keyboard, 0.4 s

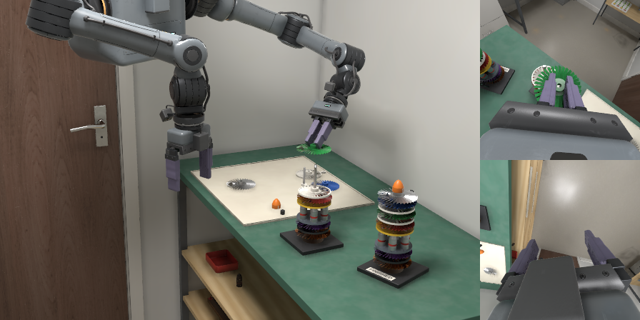R -111 584 1535, 0 100 0, -63 0 -78, 94. L 208 614 1906, -46 64 -61, -80 1 61, 19. Base. Camera 893, 0 33 94, 100 0 0

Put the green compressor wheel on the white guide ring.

L> a1 r2 s58 e11 x19
